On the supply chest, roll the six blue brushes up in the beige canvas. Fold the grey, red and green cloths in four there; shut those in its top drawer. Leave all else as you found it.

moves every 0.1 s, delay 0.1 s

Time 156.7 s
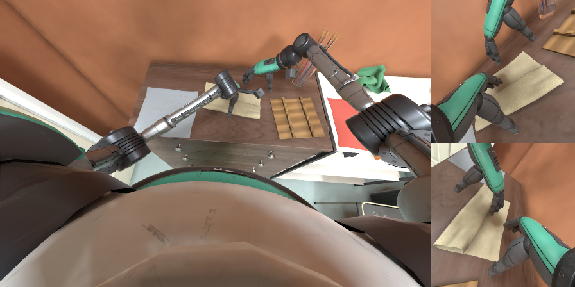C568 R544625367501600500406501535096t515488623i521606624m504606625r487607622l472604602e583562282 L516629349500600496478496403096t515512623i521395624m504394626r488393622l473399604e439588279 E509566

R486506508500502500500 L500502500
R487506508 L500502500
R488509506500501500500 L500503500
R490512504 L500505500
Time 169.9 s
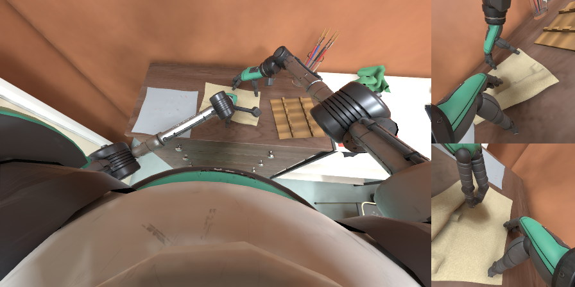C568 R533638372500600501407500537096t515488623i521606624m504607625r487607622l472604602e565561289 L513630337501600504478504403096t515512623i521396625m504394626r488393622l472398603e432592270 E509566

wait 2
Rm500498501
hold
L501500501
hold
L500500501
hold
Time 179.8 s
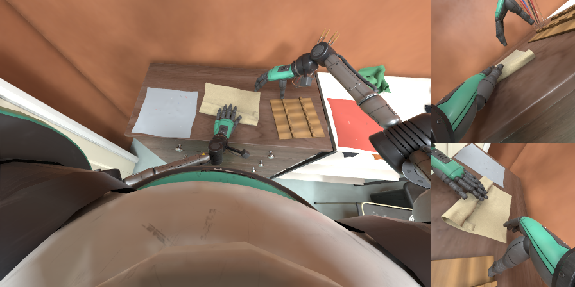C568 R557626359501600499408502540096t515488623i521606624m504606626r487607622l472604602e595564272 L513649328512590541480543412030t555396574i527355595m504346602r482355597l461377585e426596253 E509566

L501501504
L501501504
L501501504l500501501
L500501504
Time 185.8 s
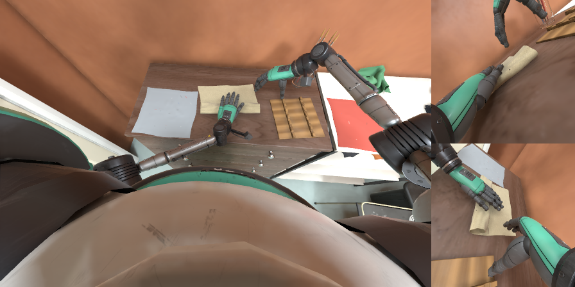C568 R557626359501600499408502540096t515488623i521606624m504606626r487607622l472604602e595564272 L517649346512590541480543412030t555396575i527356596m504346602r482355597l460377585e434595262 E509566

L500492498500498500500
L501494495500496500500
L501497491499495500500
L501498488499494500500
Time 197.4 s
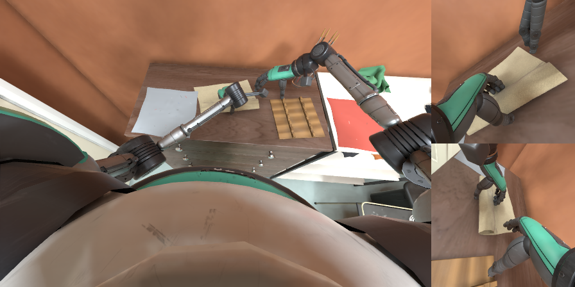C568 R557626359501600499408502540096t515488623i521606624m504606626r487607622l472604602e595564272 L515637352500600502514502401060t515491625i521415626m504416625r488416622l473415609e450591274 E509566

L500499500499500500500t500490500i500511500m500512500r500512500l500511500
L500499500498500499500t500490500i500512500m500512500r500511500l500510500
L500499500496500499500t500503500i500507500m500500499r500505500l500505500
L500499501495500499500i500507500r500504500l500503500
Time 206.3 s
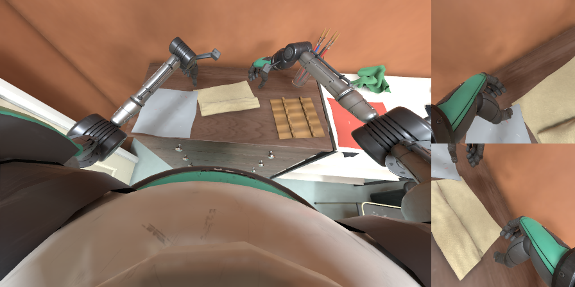C568 R543624373501600499445502583040t515519624i521574625m504575625r487575622l472577609e588565277 L474620376500600500513500401040t515481624i521426626m504425625r487425622l472423609e425582284 E509566

R491504510500510500500 L497499503500501500500
R490505510500510500500 L497499503
R490505509500510500500 L498500502
R491504509501509500500 L498500501500501500500
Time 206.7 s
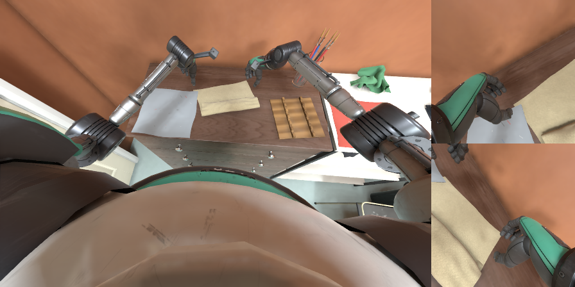C568 R539626378501600498458502591040t515519624i521574625m504575625r487575622l472577609e582566280 L472620377500600500512500401040t515481624i521426626m504425625r487425622l472423609e424581284 E509566

R492504509501508500500 L499500501
R493504508500507500500 L499500501
R494504506500506499500 L500500501
R495504505500505499500
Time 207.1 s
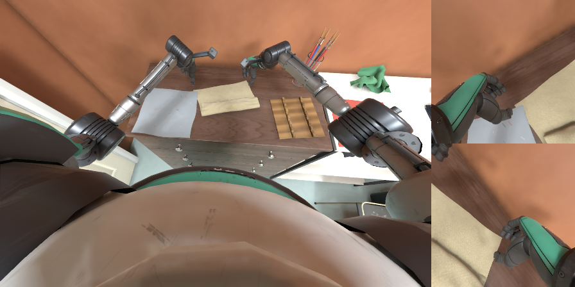C568 R536628381500600498470502595040t515519624i521574625m504575625r487575622l472577609e576566283 L472620378500600500511500401040t515481624i521426626m504425625r487425622l472423609e424581284 E509566

R496503504500504500500 L500499501
R498501502
hold
hold
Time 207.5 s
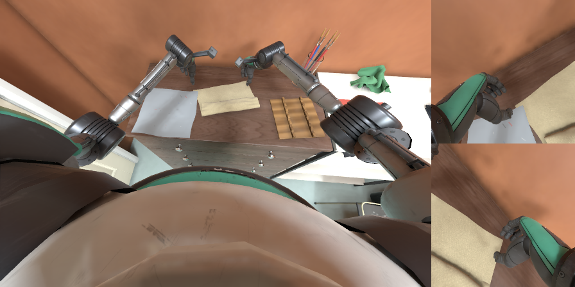C568 R534630383501600498475502597040t515519624i521574625m504575625r487575622l472577609e572565284 L472620378500600500511500401040t515481624i521426626m504425625r487425622l472423609e424581284 E509566

R500503499
R500506499501499500500
R500508499
R500509499500498500500
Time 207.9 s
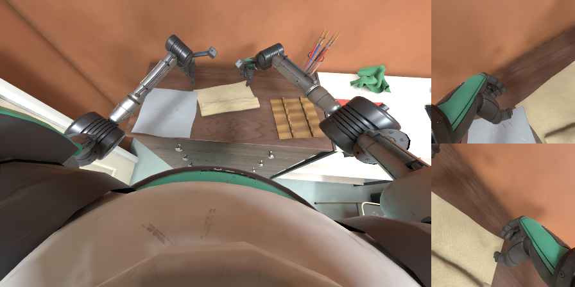C568 R534632383501600499475501597040t515519624i521574625m504575625r487575622l472577609e572566283 L472620378500600500511500401040t515481624i521426626m504425625r487425622l472423609e424581284 E509566

R499509499
R500508499500499500500
R499507499500499500500
R499506499
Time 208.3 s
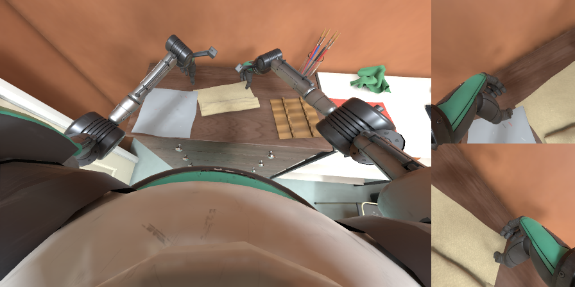C568 R534635383501600499473501596040t515519624i521574625m504575625r487575622l472577609e571567283 L472620378500600500511500401040t515481624i521426626m504425625r487425622l472423609e424581284 E509566

hold
hold
hold
R500501500
R500502500
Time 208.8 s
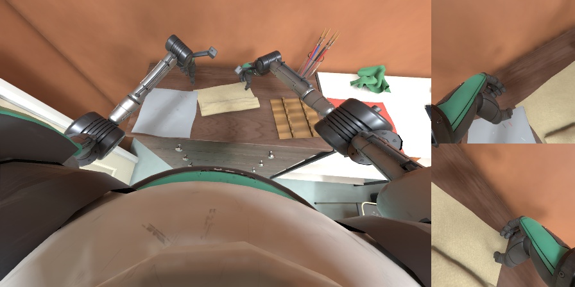C568 R533637382501600499472501596040t515519624i521574625m504575625r487575622l472577609e570567283 L472620378500600500511500401040t515481624i521426626m504425625r487425622l472423609e424581284 E509566

R500503500
R501504499
R500504499
R501505499500499500500
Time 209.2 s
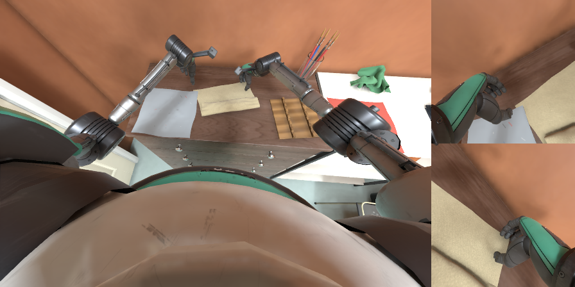C568 R533638382501600499472501596040t515519624i521574625m504575625r487575622l472577609e569567283 L472620378500600500511500401040t515481624i521426626m504425625r487425622l472423609e424581284 E509566

hold
hold
Rm499500500
hold
Ri500500501
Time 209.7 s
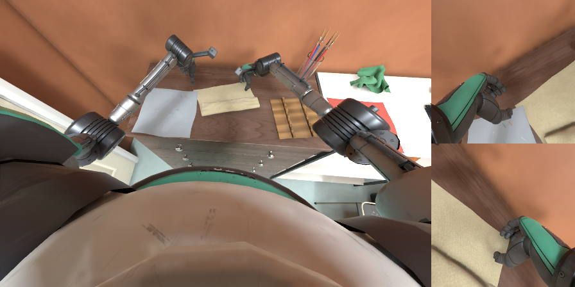C568 R533638383500600499471501596040t515519624i521574625m504574625r487575622l472577609e569567284 L472620378500600500511500401040t515481624i521426626m504425625r487425622l472423609e424581285 E509566

Rm500500501
hold
R501505499t500505500i500495500m500495500r500495500l500495500
Ri500494500m500495500
Ri500493500m500495500r500495500l500495500
Rt500504500i500493500m500495500r500495500l500495500
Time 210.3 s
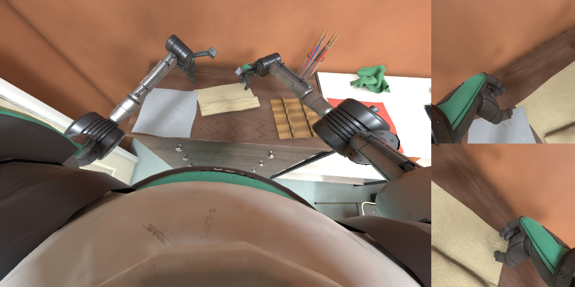C568 R533638383500600500471500596033t515522624i521571626m504570625r487571622l472572609e569567284 L472620378500600500511500401040t515481624i521426626m504425625r487425622l472423609e424581285 E509566

Rt500504500i500493499m500495500r500495500l501495500
R501505498t500504500i501492499m500495500r500495500l501495500
Rt500505500i501493500m500495500r500495500l500495500
Rm500495500r500495500l500495500
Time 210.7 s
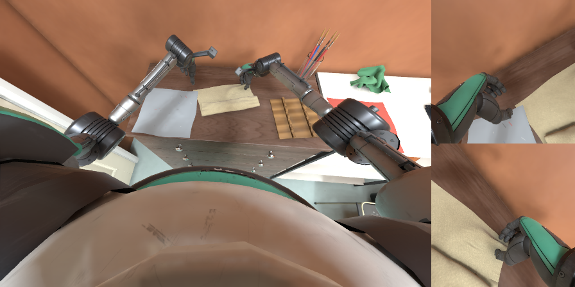C568 R533638383500600499471501596022t515526624i521562625m504564625r487565622l473566609e569567284 L472620378500600500511500401040t515481624i521426626m504425625r487425622l472423609e424581285 E509566

Rt500505500i500495500m500495500r500495500l500495500
Rt500506500i500494500m500495500r500495500l500495500
Rt500506500i500494500m500495500r500495500l500495500
Rt500507500i500494500m500495500r500494500l500495500
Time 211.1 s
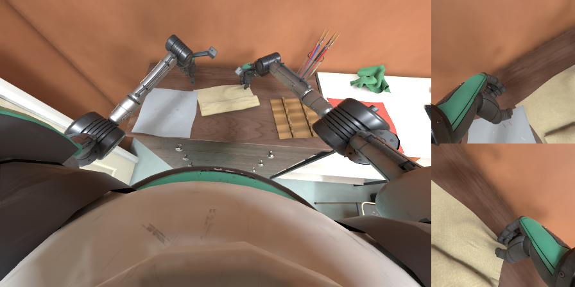C568 R533638383500600499471501596012t515529625i521556626m504557625r487558622l472560609e569567284 L472620378500600500511500401040t515481624i521426626m504425625r487425622l472423609e424581285 E509566

Rt500507499i500494499m500495500r500494500l500495500
R501504500t500508499i500493499m500495500r500494500l500495500
Rt500509499m500494500r500494500l500495500
Rm500495499r500495500l500495500
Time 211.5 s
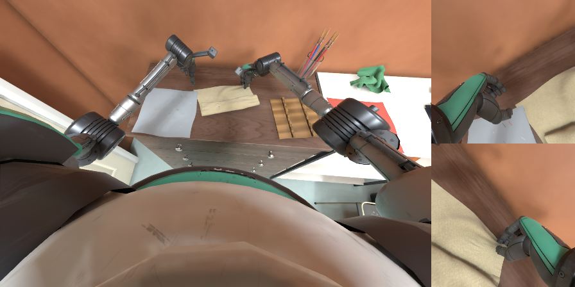C568 R533638383501600499471501596000t515534625i521549625m504551626r487551622l472553609e569567284 L472620378500600500511500401040t515481624i521426626m504425625r487425622l472423609e424581285 E509566

Rt500508499
Rt500506499i499500500m500499500
R501505500t500509497i499497499m500498499l501499500
Rt501513496i499494498m501497499
R501504500t501514495
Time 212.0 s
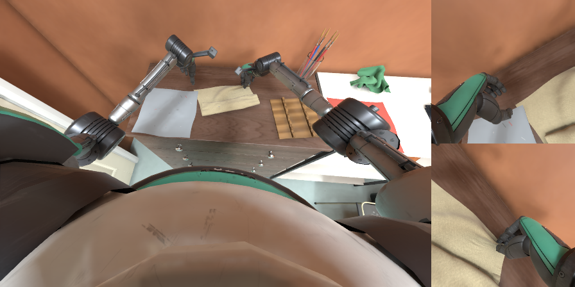C568 R533638383500600499471501596000t515536625i521550625m504548625r487547622l472549609e569567284 L472620378500600500511500401040t515481624i521426626m504425625r487425622l472423609e424581285 E509566

Rm501497499
Ri499494498
hold
R501505500
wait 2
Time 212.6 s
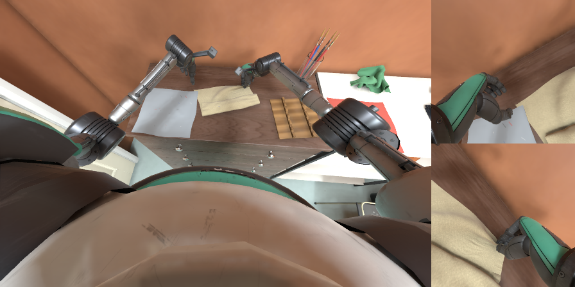C568 R533638383500600499471501596000t515537625i521549625m505547625r487547622l473549609e569567284 L472620378500600500511500401040t515481624i521426626m504425625r487425622l472423609e424581285 E509566

R501504500
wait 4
R501505500
hold
hold
R501502499500501500500
R502500499
R503499500500501500500
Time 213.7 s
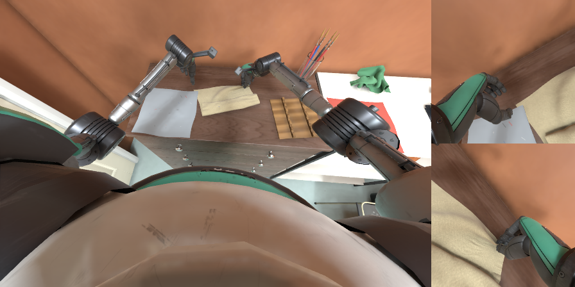C568 R533638383500600499472501596000t515537625i521549625m505547625r487547622l473549609e569567284 L472620378500600500511500401040t515481624i521426626m504425625r487425622l472423609e424581285 E509566

R503497499500502500500
R503497498500503500500
R503499499500503500500
R504500499500503500500
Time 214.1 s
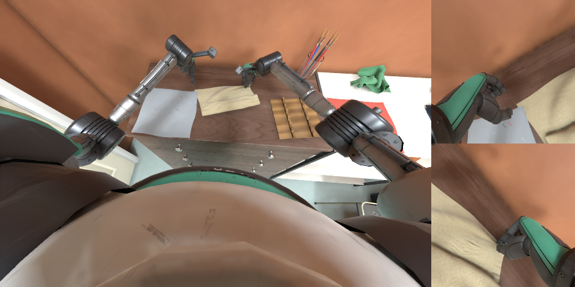C568 R535637382500600499475501597000t515537625i521549625m505547625r487547622l473549609e571568283 L472620378500600500511500401040t515481624i521426626m504425625r487425622l472423609e424581284 E509566

R504500499500503500500
R505500499500503500500
R505499499500503500500
R505499498500503500500
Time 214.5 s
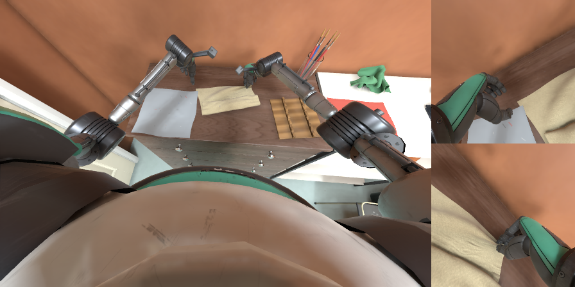C568 R536637382501600499479501598000t515537625i521549625m505547625r487547622l473549609e572568282 L472620378500600500511500401040t515481624i521426626m504425625r487425622l472423609e424581284 E509566

R505500498500503500500
R506500499500503500500
R506500499500503500500
R506500498500503500500
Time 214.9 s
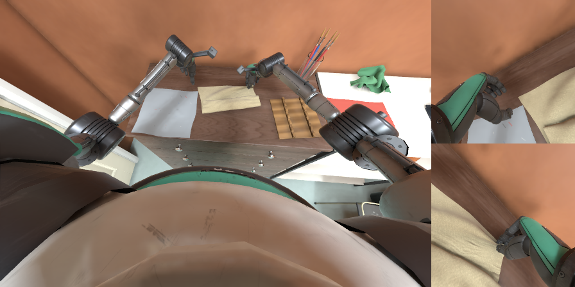C568 R539637381500600499484501599000t515537625i521549625m505547625r487547622l473549609e574569281 L472620378500600500511500401040t515481624i521426626m504425625r487425622l472423609e424581284 E509566

R507500498500504500500
R507499498500503500500
R507500498500503500500
R507500498500503500500
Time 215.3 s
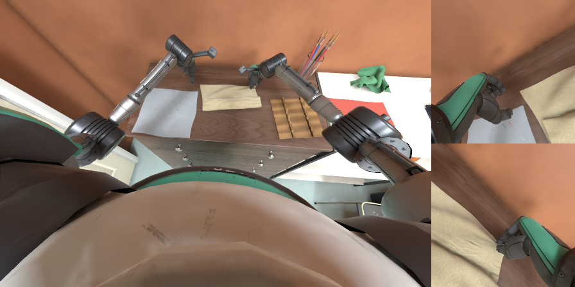C568 R542637380500600499489501599000t515537625i521549625m505547625r487547622l473549609e575569280 L472620378500600500511500401040t515481624i521426626m504425625r487425622l472423609e424581284 E509566

R506500498
R504499499500502500500
R503499499
hold
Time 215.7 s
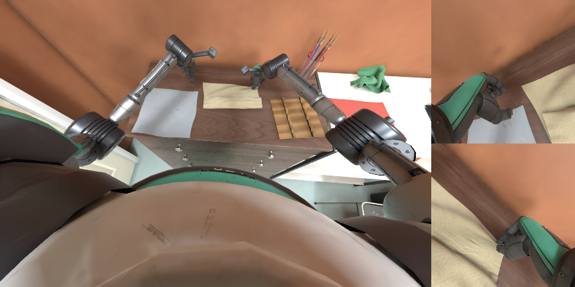C568 R544637380500600499492501600000t515537625i521549625m505547625r487547622l473549609e577570279 L472620378500600500511500401040t515481624i521426626m504425625r487425622l472423609e424581284 E509566

R501500500
hold
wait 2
Rt500506498i500502500m499505500r500507501l499506501
Rt500493500i500515502m499515501r499516501l498519501
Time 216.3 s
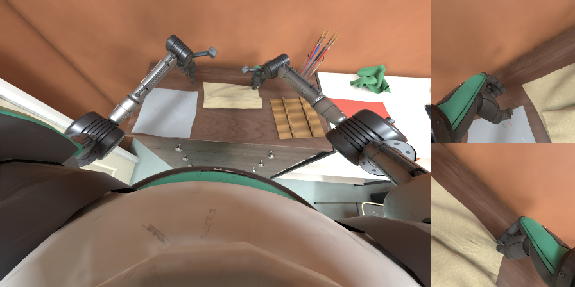C568 R545637380500600499493501600000t515537625i521549625m505547625r487547622l473549609e577570279 L472620378500600500511500401040t515481624i521426626m504425625r487425622l472423609e424581284 E509566

Rt500483500i500521501m499527502r499524500l499527500
Rt500481500i500521499m500519500r501517499l501517499
Rt500488500m500512499l501507499
Ri500506499r501506499l501504499
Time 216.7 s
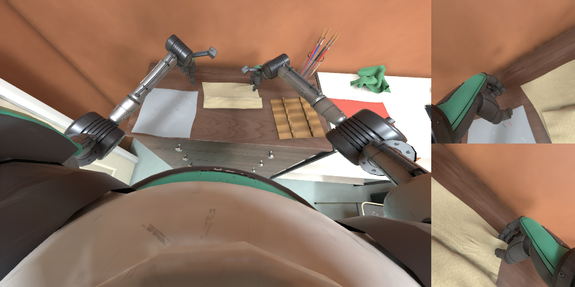C568 R545637380500600499493501600030t515524625i521568626m504570626r487569622l471573610e577570279 L472620378500600500511500401040t515481624i521426626m504425625r487425622l472423609e424581284 E509566

Rt500499500m500503500
hold
hold
hold
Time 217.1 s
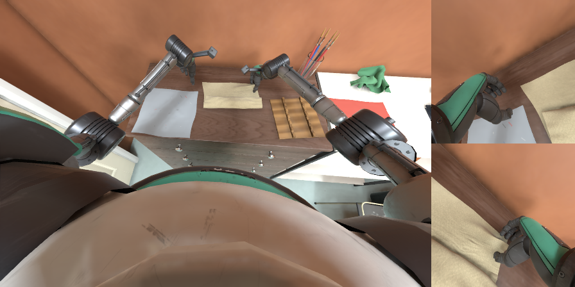C568 R545637380500600499493501600040t515519625i521574625m504575626r488575621l472577609e577570279 L472620378500600500511500401040t515481624i521426626m504425625r487425622l472423609e424581284 E509566

hold
R500501499
R500502500
R500502500
hold
R500501499
R500502499
hold
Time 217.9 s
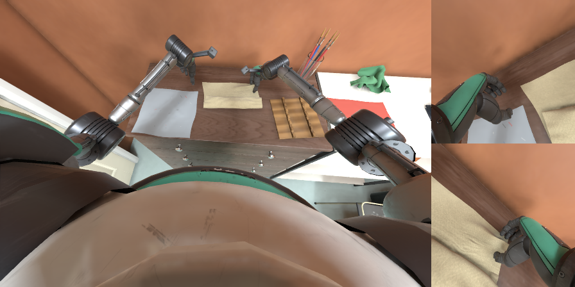C568 R545638380500600499493501600040t515519625i521574625m504575625r488575621l472577609e577570279 L472620378500600500511500401040t515481624i521426626m504425625r487425622l472423609e424581284 E509566

R500502500
hold
Rm501500500
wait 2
R500496499t500498499i500502500m500503500r500502500l500502500 L502501500500501500500t500494500i500506500m500506500r500506500l500506500
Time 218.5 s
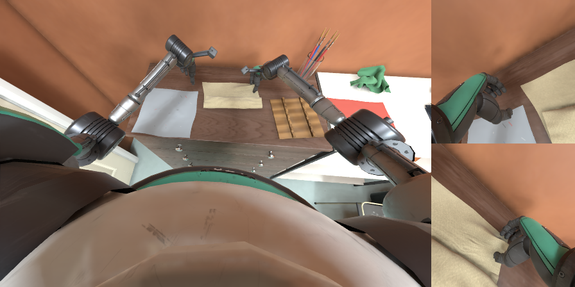C568 R545638380500600499493501600040t515519625i521574625m504574625r488575621l472577609e577570279 L472620378500600500511500401040t515481624i521426626m504425625r487425622l472423609e424581285 E509566

R500489499 L504503500t500489500i500512500m500512500r500512500l500512500
R500484500t500498500 L505503499t500496500i500502500m500501500r500506500l500507500
R501483500 L506502499500501500500t500492498i499504499m500502499r500506499l500506500
R501486500500497500500m500499500 L507503499t500497500i500503500m500504500
